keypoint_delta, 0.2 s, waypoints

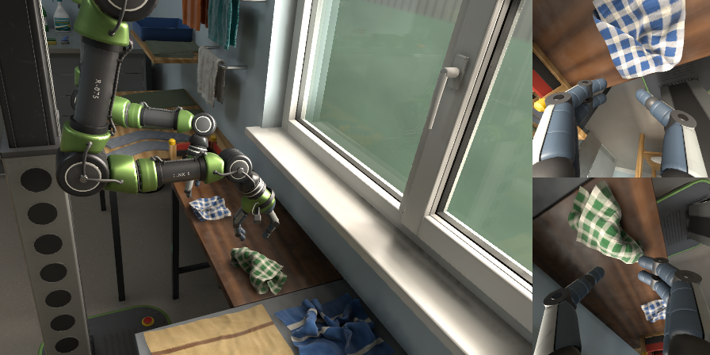R 38 701 946, -1 100 9, -100 0 -9, 47, tips 0 -33 145, 12 32 146, -12 31 147. L -179 738 1227, -11 95 28, -14 27 -95, 40, tips 0 29 145, 12 -28 147, -12 -28 146. Base. Camera 822, 5 48 88, 99 -10 0

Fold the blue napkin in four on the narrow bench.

R500500500504500500495500500t500500500i500500501m500500500 L485508488512500520536489519t500500500i500500500m500500500 B500500500
